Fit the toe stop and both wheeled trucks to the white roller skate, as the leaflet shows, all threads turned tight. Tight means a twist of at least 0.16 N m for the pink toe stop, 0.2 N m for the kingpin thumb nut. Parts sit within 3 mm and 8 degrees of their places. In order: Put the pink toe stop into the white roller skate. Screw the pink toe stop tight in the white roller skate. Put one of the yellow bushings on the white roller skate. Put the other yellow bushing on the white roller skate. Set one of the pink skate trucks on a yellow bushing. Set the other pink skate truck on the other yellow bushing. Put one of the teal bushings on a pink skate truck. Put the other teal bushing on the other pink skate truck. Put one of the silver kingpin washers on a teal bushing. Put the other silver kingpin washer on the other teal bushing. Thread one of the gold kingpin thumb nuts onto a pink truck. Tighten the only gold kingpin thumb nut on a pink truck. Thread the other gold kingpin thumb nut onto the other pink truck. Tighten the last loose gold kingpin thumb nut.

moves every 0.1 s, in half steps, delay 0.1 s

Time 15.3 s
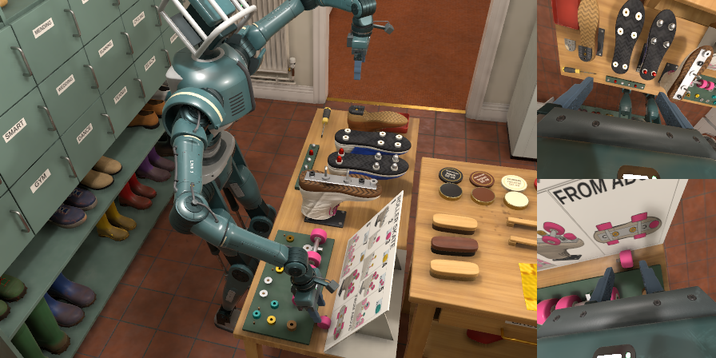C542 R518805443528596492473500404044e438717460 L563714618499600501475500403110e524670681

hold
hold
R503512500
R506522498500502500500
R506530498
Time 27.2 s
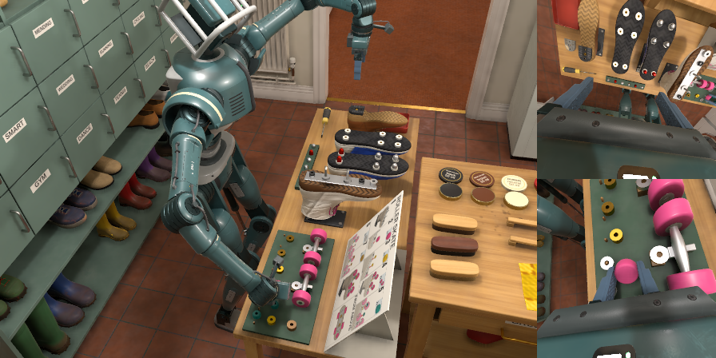C542 R487814474515577562597500477036e434716460 L563714618499600501475500403110e524670681

R499470496476498507500
R503456498462498509500
R510446500452500512500
R525440512446498511500
R542440522445496512500
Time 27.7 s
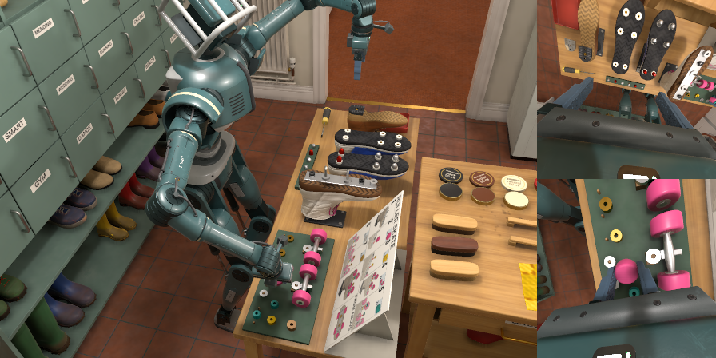C542 R491800475505597525598500479036e425707459 L563714618499600501475501403110e524670681

R555438533449496511500
R562436540461496508500e567488497
R565438547476494504500
R568440555490494502500
R567444558497494500500
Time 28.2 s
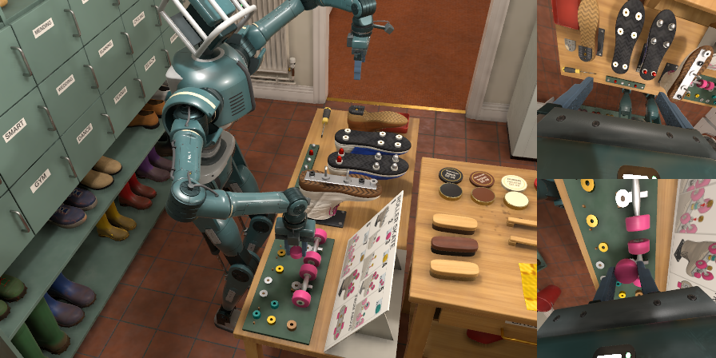C542 R507785487500600500599500484036e443704459 L563714618499600501475501403110e524670681

R568446559500494500500
R571448560500494500500
R572450562502494499500
R574454563502494499500e582478533
R574454563500494500500
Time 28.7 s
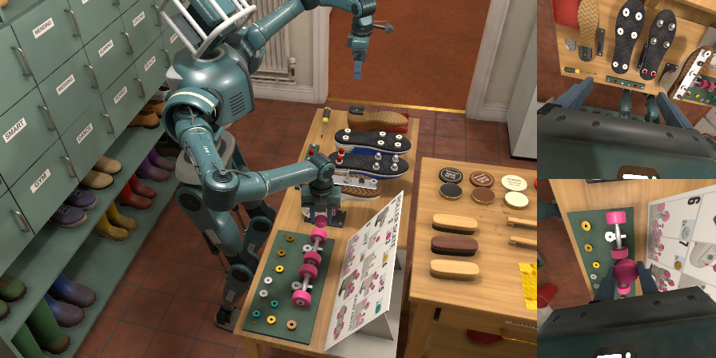C542 R529769505500600500599500490036e464700465 L563714618499600501475501403110e524670681

R575456565500494500500
R575462565500494500500
R575464565502494499500
R576468567502494499500
R579472567499494498500
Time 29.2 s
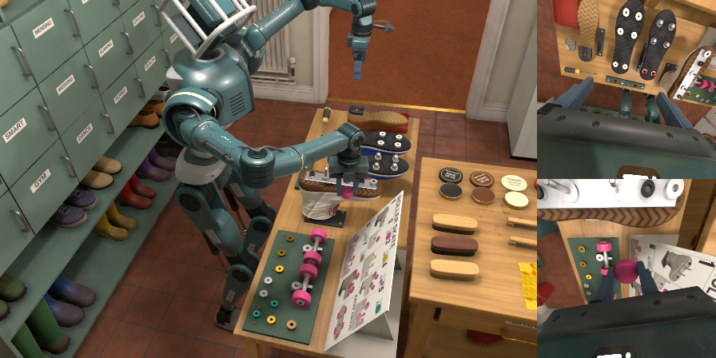C542 R548760521500600500600500495036e486696480 L563714618499600501475501403110e524670681

R580478569499494498500
R575488565
R566500556500496500500
R553510544
R536520531500498497500
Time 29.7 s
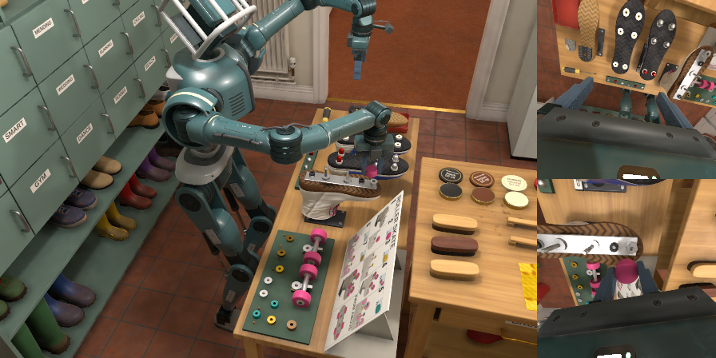C542 R567757538499600500600501499036e502697502 L563714618499600501475501403110e524670681

R520524515
R508518504
R503510500
R500504500
hold
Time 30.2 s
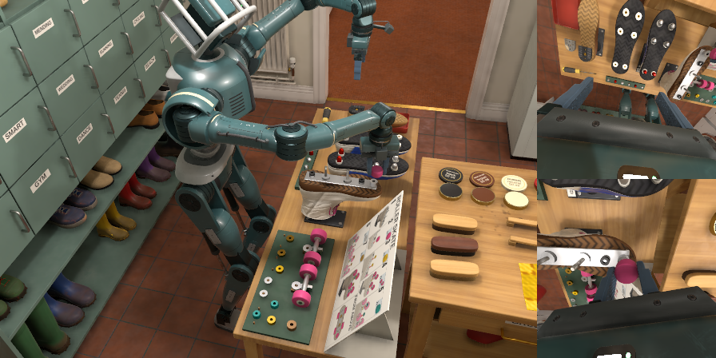C542 R570762540500600500600500500036e504699505 L563714618499600501475500403110e524670681

hold
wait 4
R497500500
R493502497
R490504497
R493506497
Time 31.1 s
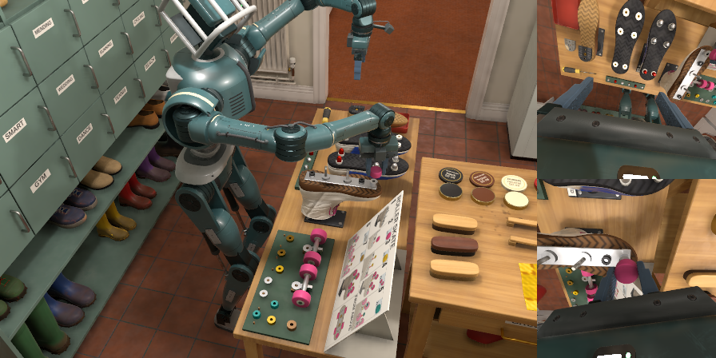C542 R568762540501600500600499500036e503699504 L563714618499600501475500403110e524670681

R497510500
R500512500
R500512500
R500510500
R500510500
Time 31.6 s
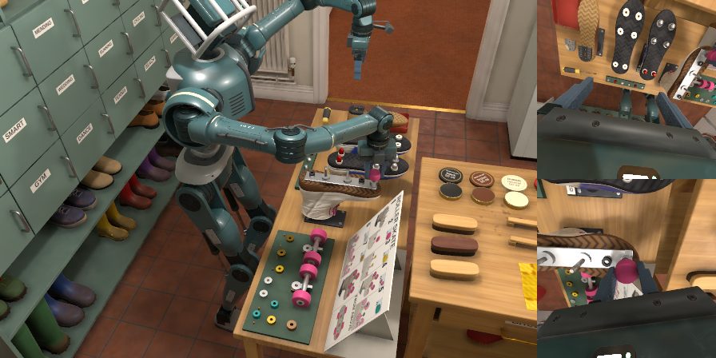C542 R568765540500600500600500500036e503701503 L563714618499600501475500403110e524670681

R500510500
R500510500
R500510500
R500500500500500500500
R500496500500500500500
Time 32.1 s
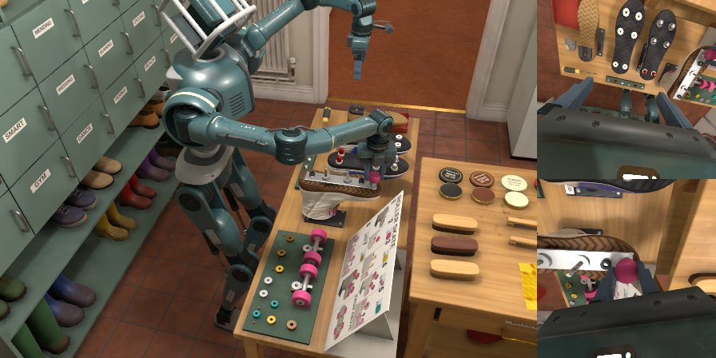C542 R568767540500600500600500500036e503702504 L563714618499600501475500403110e524670681

hold
hold
hold
hold
R499498498
R499502498498510501500
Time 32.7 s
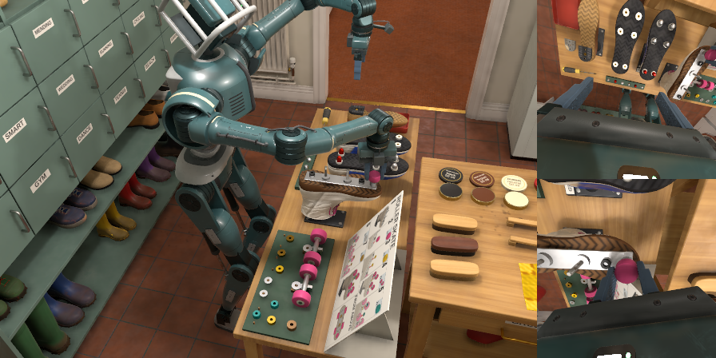C542 R568766540500600500600500500036e503702504 L563714618499600501475500403110e524670681

R500504500498526501500
R499504498498552501500
R499504498500578500500
R499504498500590500500
R499504498500594500500
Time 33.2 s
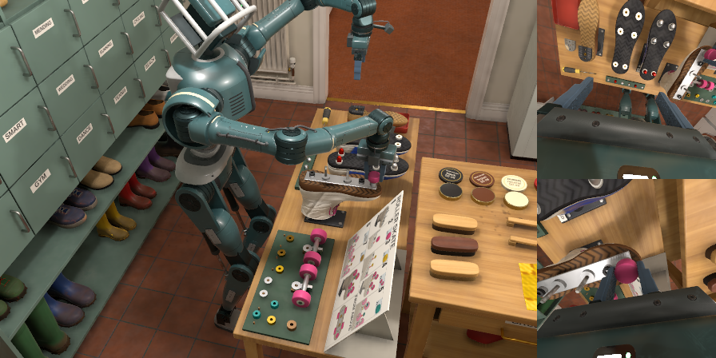C542 R568767540500600500579500439036e503702504 L563714618499600501475500403110e524670681

R499504498500594500500
R499506498500594500500
R499504498500594500500
R499504498500594500500
R499504498500594500500
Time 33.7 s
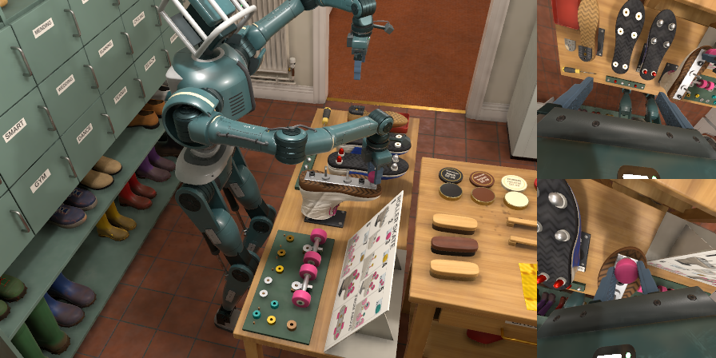C542 R568767540500600500511500401036e503702504 L563714618499600501475500403110e524670681

R499504498500594500500
R499504498500594500500
R499504498500594500500
R499504498500594500500
R499504498500594500500
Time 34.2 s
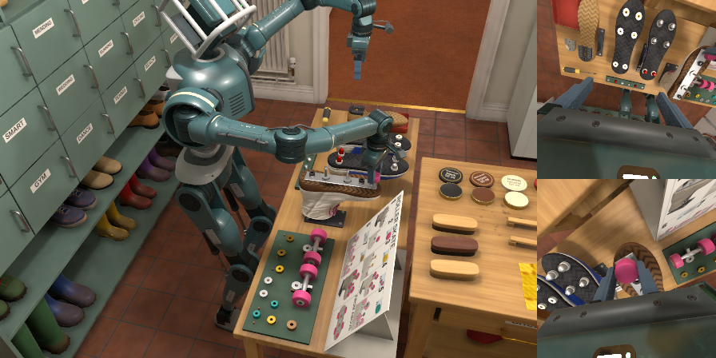C542 R568767540500600500429500429036e503701504 L563714618499600501475500403110e524670681

R500504500500594500500
R500502500500594500500
R500504500500594500500
R500504500500594500507
R500504500500594500500
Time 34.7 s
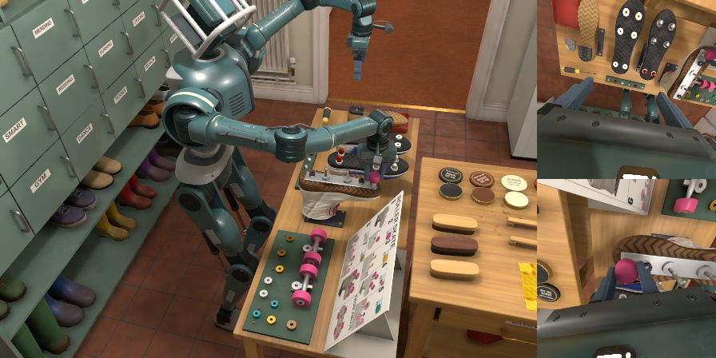C542 R568767540500600500402500520036e503701504 L563714618499600501475500403110e524670681

R500504500500592500500
R500504500500572500500
R500502500500548500500
R500502500500526500500
hold
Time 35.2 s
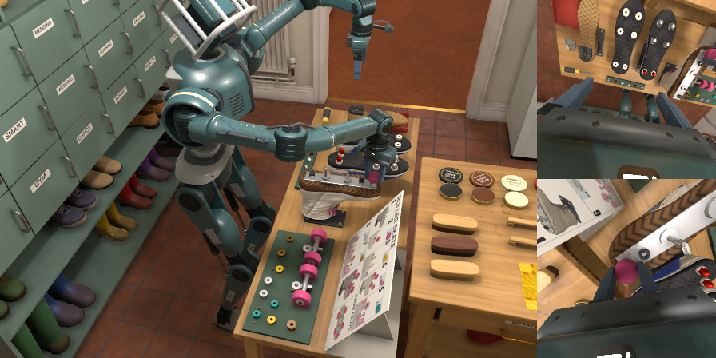C542 R568767540500600500423500564036e503700504 L563714618499600501475500403110e524670681

hold
R500500500500484500510
R500498500500464500509
R500498500500434500500
R500500500500408500500
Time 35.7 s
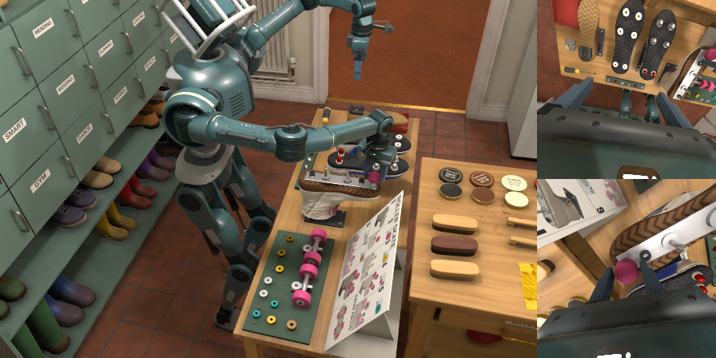C542 R568767540500600500405500532045e503700504 L563714618499600501475500403110e524670681

R500500500500398500500
R500500500500396500500
R500500500500394500500
R500500500500394500500
R500500500500394500500
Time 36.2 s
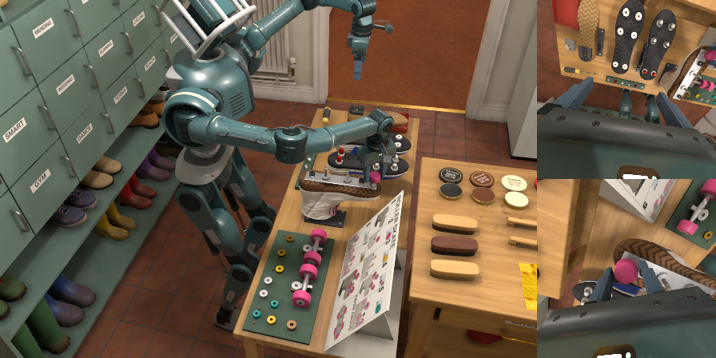C542 R568767540500600500422500437045e503702504 L563714618499600501475500403110e524670681

R500500500500396500500
R500500500500396500500
R500500500500394500500
R500500500500394500500
R500500500500396500500
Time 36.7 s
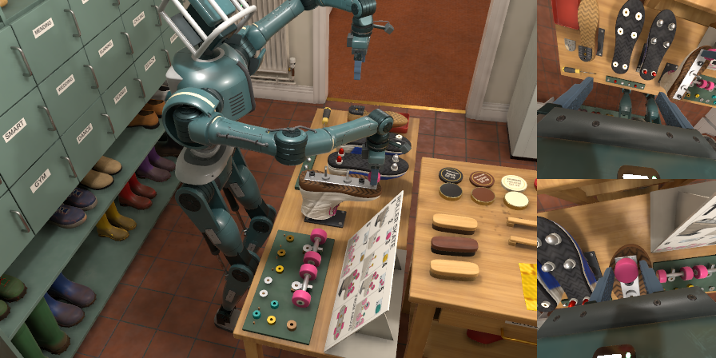C542 R568767540500600500501500400045e503702504 L563714618499600501475500403110e524670681

R500500500500396500500
R500500500500394500500
R500500500500394500500
R500500500500396500500
R500500500501396502500
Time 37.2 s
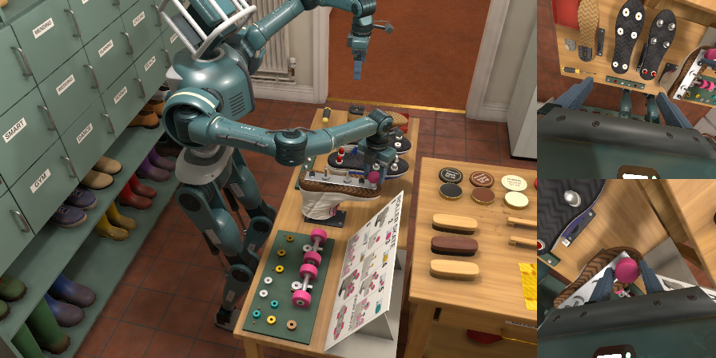C542 R568767540500600500585500447045e503703504 L563714618499600501475500403110e524670681

R500500500501394502500
R500500500500394500500
R500500500500394500500
R500500500500396500500
R500500500500396500500
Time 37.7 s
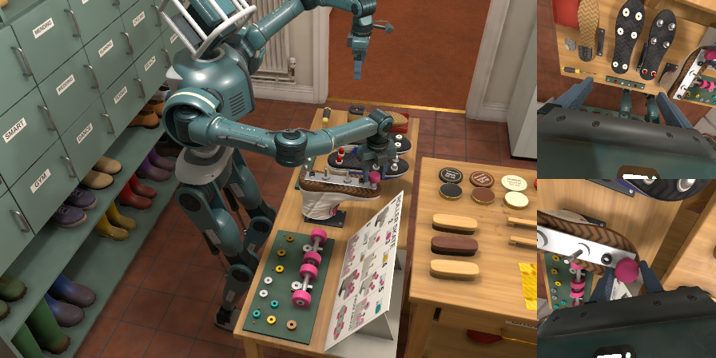C542 R568767540500600500585500552045e503704504 L563714618499600501475500403110e524670681

R500500500500394500500
R500500500501394502500
R500500500501396502500
R500502500500400500488
R500502500500424500500
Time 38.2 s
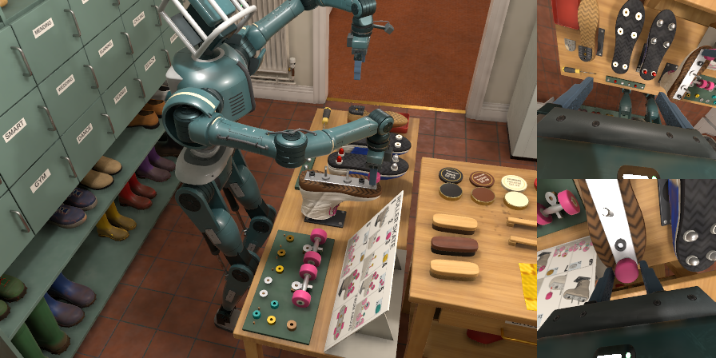C542 R568767540500600500506500600038e503704504 L563714618499600501475500403110e524670681

R500500500500456500500
R500500500500492500500
R500500500500526500500
R500500500500564500496
R500500500500592500500e500492500
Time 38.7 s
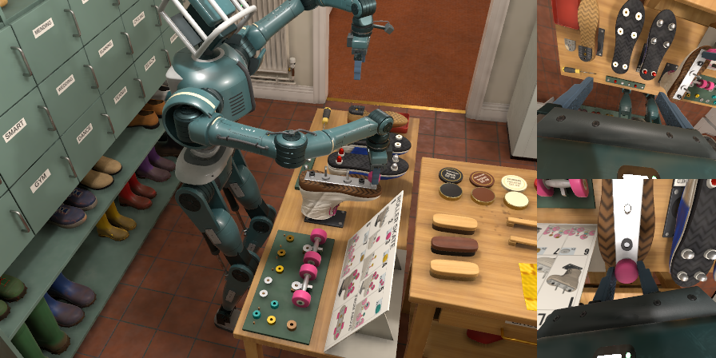C542 R568767540500600500528500596036e503704504 L563714618499600501475500403110e524670681

R500500500500604500500
R500500500500606500500
R499500498500604500500
R499500498500604500500
R499500498500606500500
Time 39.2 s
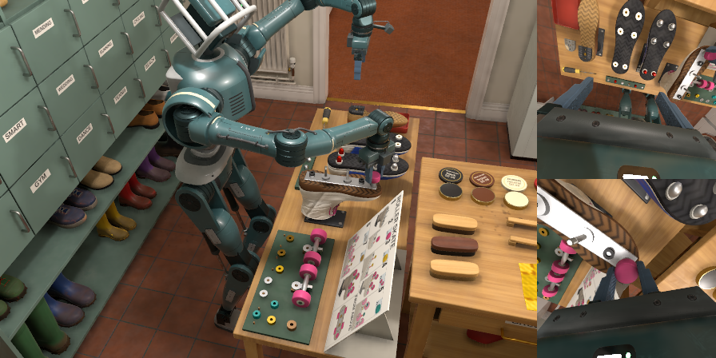C542 R568767540500600500596500529036e503703504 L563714618499600501475500403110e524670681

R499500498500606500500
R499500498498606501500
R499500498498606501500
R499500498500606500500
R499500498500604500500
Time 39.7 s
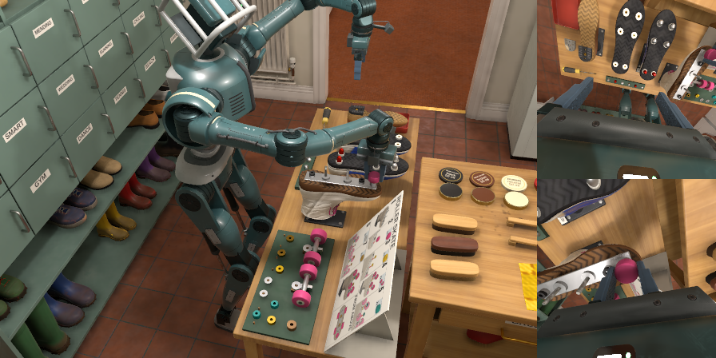C542 R568767540500600500582500442036e503703504 L563714618499600501475500403110e524670681

R499500498498604501500
R499500498498606501500
R499500498500606500500
R499500498500606500500e503490500
R499500498498606501500
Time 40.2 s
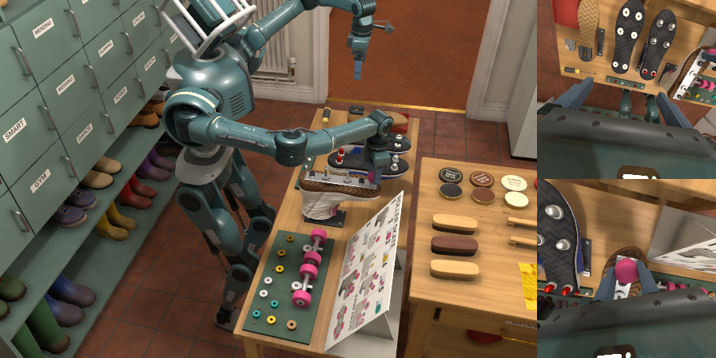C542 R568767540500600500495500400036e503702504 L563714618499600501475500403110e524671681

R499500498500606500500
R499500498500606500500
R499500498498606501500
R500500500500606500500
R500500500500604500500
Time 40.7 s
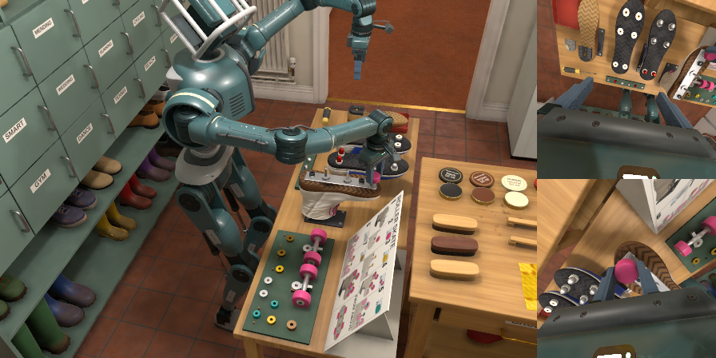C542 R568767540500600500409500460036e503702504 L563714618499600501475500403110e524671680

R499500498500604500500
R500500500500606500500
R500500500500606500500
R500500500500600500500
R500500500500576500500
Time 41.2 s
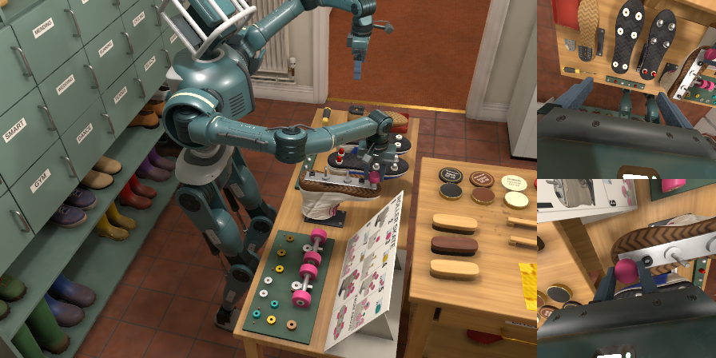C542 R568767540500600500411500545036e503701504 L563714618499600501475501403110e524671680

R500500500500548500500
R500500500500524500500
hold
hold
R500500500500484500510
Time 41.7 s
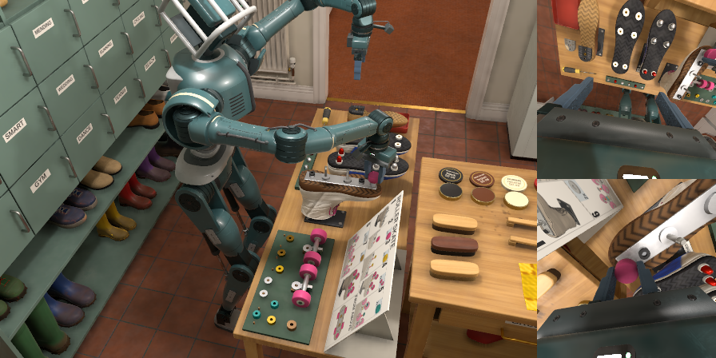C542 R568767540500600500422500563036e503701504 L563714618499600501475500403110e524671680

R500500500500464500509
R500500500500434500500
R500500500500408500500
R500500500500398500500
R500500500500396500500
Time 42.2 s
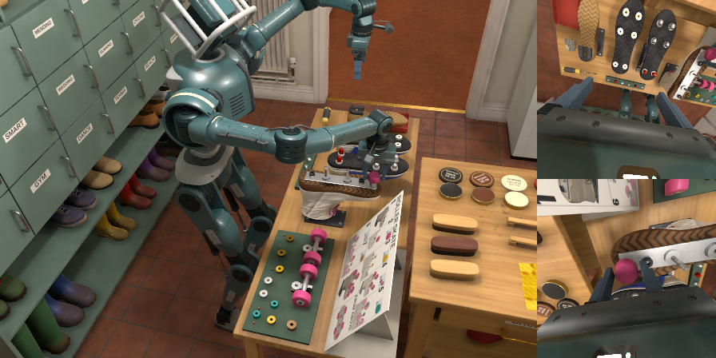C542 R568767540500600500400500493045e503702504 L563714618499600501475500403110e524671680

R500500500500394500500
R500500500500394500500
R500500500500396500500
R500500500500396500500
R500500500500394500500
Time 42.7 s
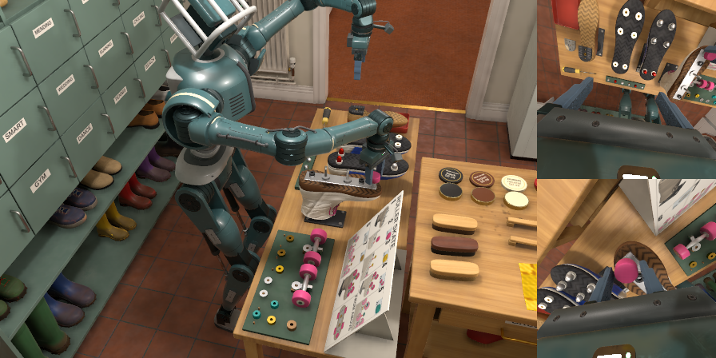C542 R568767540500600500444500417045e503703504 L563714618499600501475500403110e524671681

R500500500500394500500
R500500500500396500500
R500500500500394500500
R500500500500394500500
R500500500500396500500
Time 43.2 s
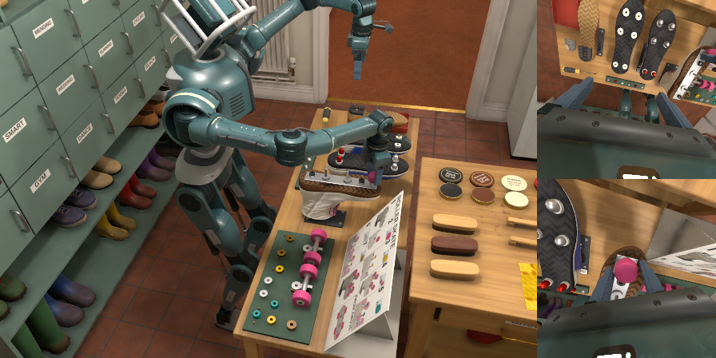C542 R568767540500600500540500408045e503703504 L563714618499600501475500403110e524671680

R500500500500396500500
R500500500500394500500e500494500
R500500500500394500500
R500500500500394500500
R500500500501394502500
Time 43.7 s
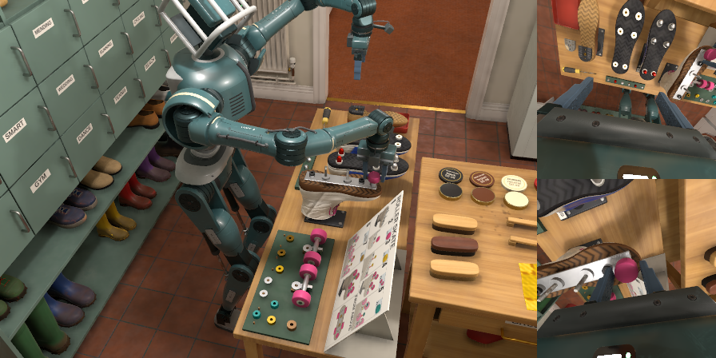C542 R568767540500600500600500495045e503703504 L563714618499600501475500403110e524671680

R500500500501396502500
R500500500500396500500
R500500500500396500500
R500500500500396500500
R500500500500394500500
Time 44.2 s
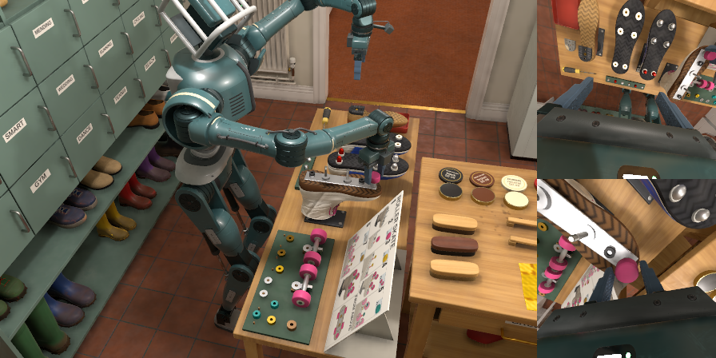C542 R568767540500600500559500581045e503704504 L563714618499600501475500403110e524671681

R500500500500394500500
R500500500500400500488
R500500500500424500500
R500500500501454502500
R499502498501492502500
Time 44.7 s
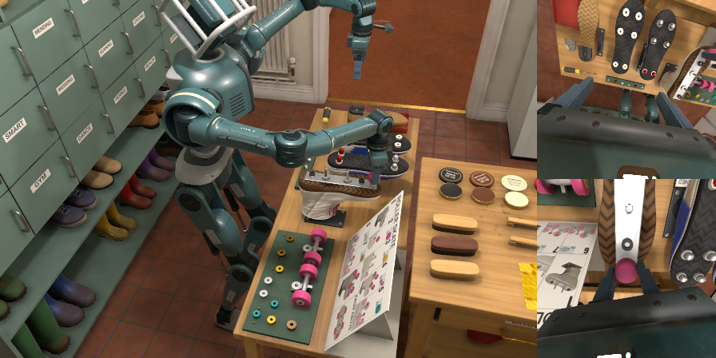C542 R568767540500600500495500600036e503704504 L563714618499600501475500403110e524671681

R500502500500528500500
R500502500500564500496
R500502500500592500500
R499502498500604500500
R499502498500604500500
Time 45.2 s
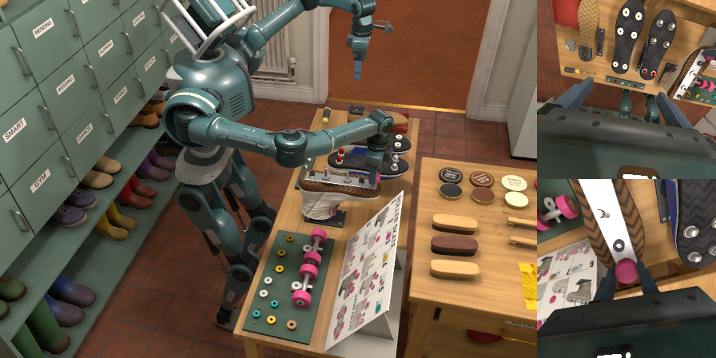C542 R568767540500600500563500578036e503704504 L563714618499600501475500403110e524671681

R499502498500606500500
R500502500500606500500
R500502500500606500500e500494500
R499502498500606500500
R499502498500604500500
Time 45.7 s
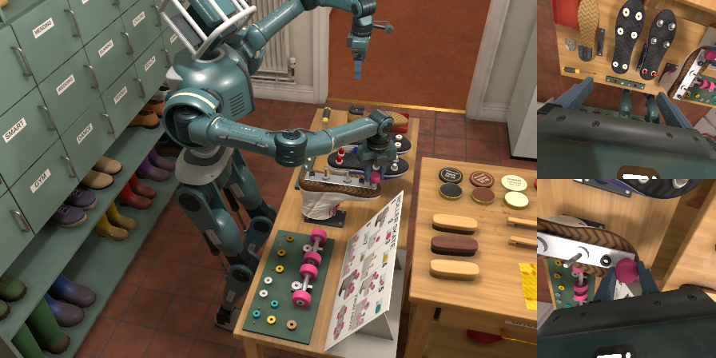C542 R568767540500600500599500489036e503703504 L563714618499600501475500403110e524671680

R499502498500604500500
R499502498498606501500
R499502498498606501500
R499502498500606500500
R499502498500606500500
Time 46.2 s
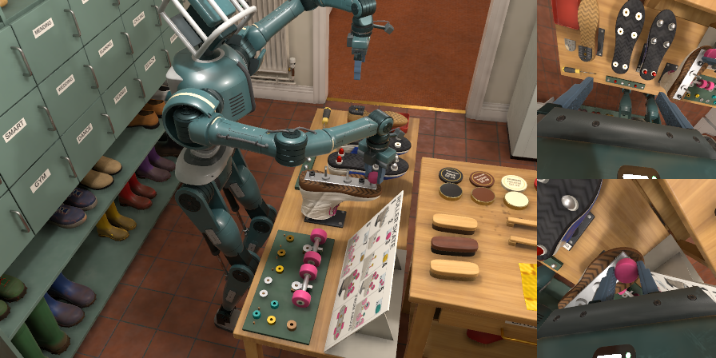C542 R568767540500600500553500415036e503703504 L563714618499600501475500403110e524671680

R499502498498606501500
R499502498498606501500
R499502498500604500500
R499502498500604500500
R499502498498606501500e503492505
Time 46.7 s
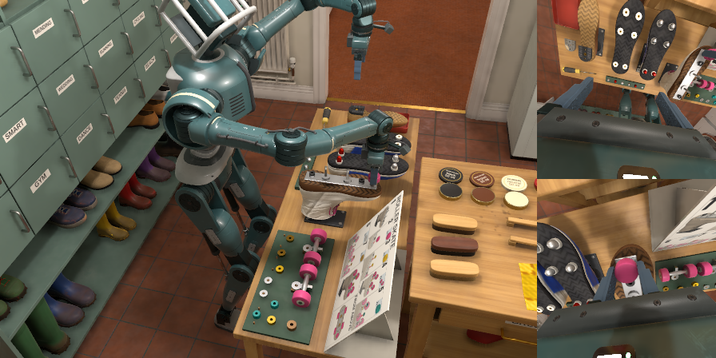C542 R568767540500600500457500410036e503703504 L563714618499600501475500403110e524671680

R499502498500606500500
R499502498500606500500
R499502498498604501500
R499502498500604500500
R499502498500606500500
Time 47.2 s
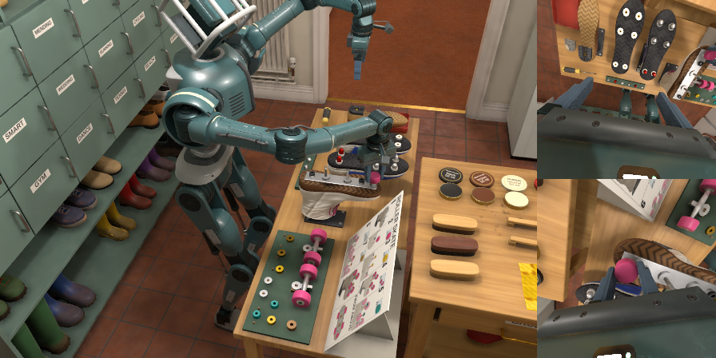C542 R568767540500600500400500498036e503702504 L563714618499600501475500403110e524670681

R499502498501606502500
R499502498500600500500
R499502498498576501500
R499502498500548503500
R499502498500524500500
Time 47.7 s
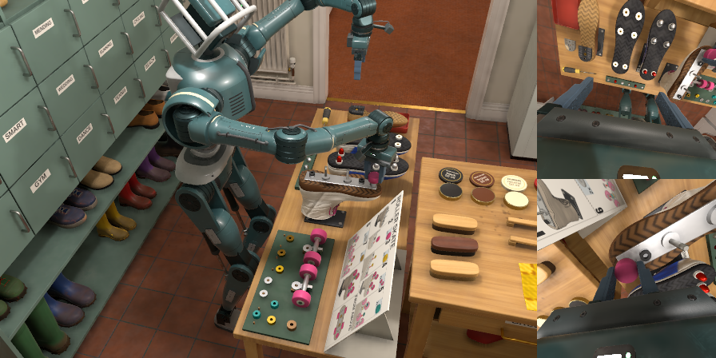C542 R568767540500600500422500563036e503701504 L563714618499600501475500403110e524670681

hold
hold
R500502500498484501510
R500502500498464501509
R500502500501434502500
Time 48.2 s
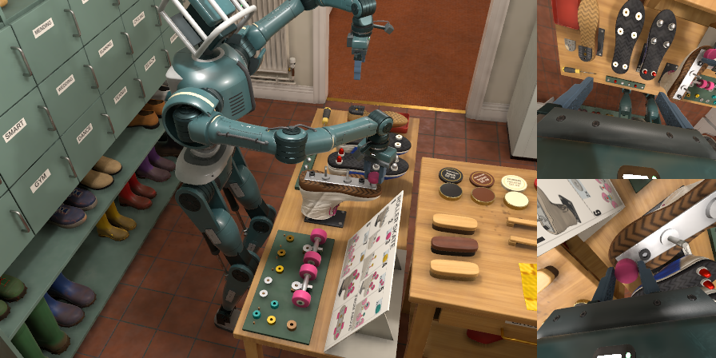C542 R568768540500600499416500554045e503701504 L563714618499600501475500403110e524670681

R500500500501408502500
R500500500500396500500
R501498502502394499500
R501500502502394499500
R500500500500396500500
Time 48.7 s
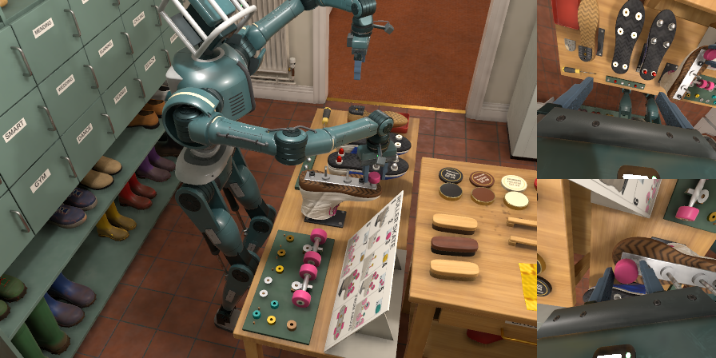C542 R568768540500600500411500454045e503703504 L563714618499600501475500403110e524670681

R500500500500396500500
R500500500500396500500
R500500500500394500500
R500500500500394500500
R500500500500394500500
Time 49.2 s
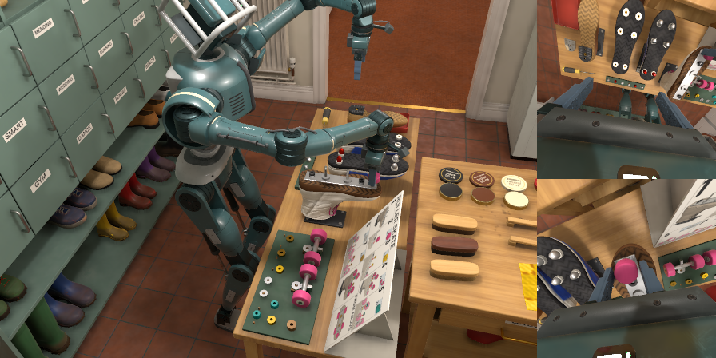C542 R568768540500600500491500400045e503703504 L563714618499600501475500403110e524670681

R500500500500396500500
R500500500500396500500
R500500500500394500500
R500500500502394499500
R500500500502396499500
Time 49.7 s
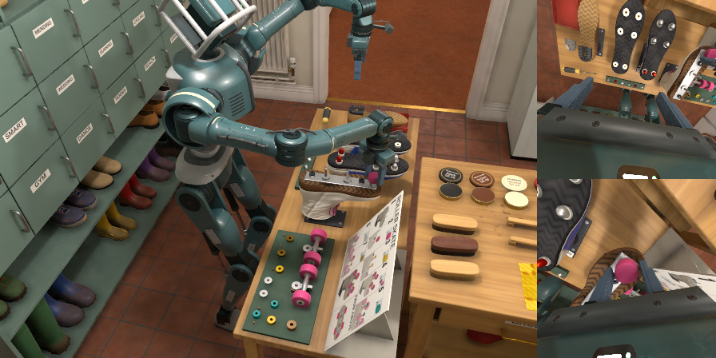C542 R568768540500600500573500431045e503704504 L563714618499600501475500403110e524670681

R500500500500396500500
R500500500500394500500
R500500500500394500500
R500500500500396500500
R500500500500396500500
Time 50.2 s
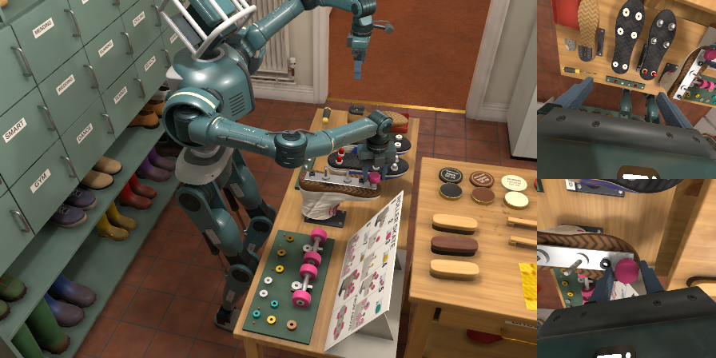C542 R568768540500600500594500534045e503704504 L563714618499600501475500403110e524670681

R500500500500394500500
R500500500500394500500
R502500499500396500500
R502500499498396501500
R500500500498398501488
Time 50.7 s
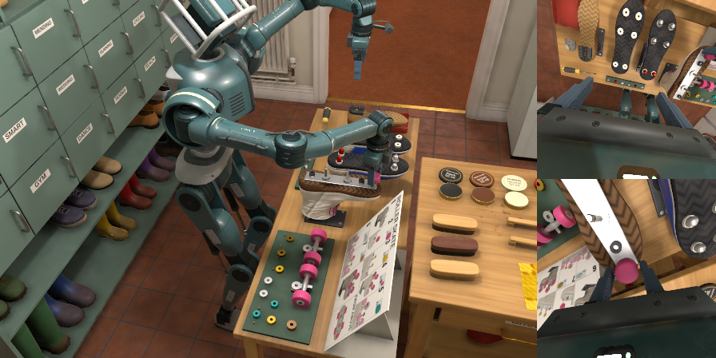C542 R568768540500600500532500595045e503705504 L563714618499600501475501403110e524670681

R500500500500422500500
R500500500500456500500
R500500500500494500500
R500500500500526500500e500494500
R500500500500564500496
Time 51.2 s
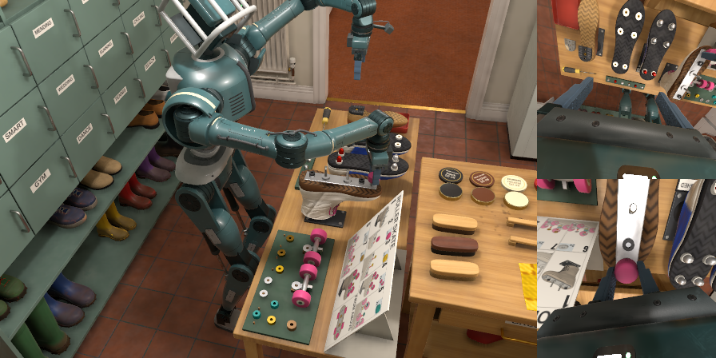C542 R568768540500600500504500600037e503704504 L563714618499600501475501403110e524671681

R500500500500592500500
R500500500500602500500
R500500500500604500500
R500500500500606500500
R500500500500606500500
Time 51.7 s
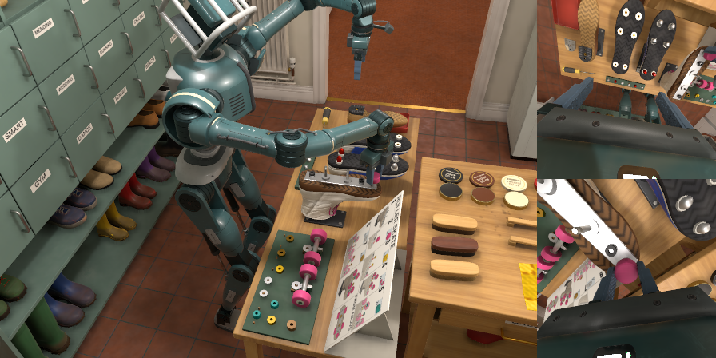C542 R568768540500600500588500547036e503704504 L563714618499600501475500403110e524671680

R500500500500606500500
R500500500500606500500
R500500500500604500500
R500500500500604500500
R500500500500606500500
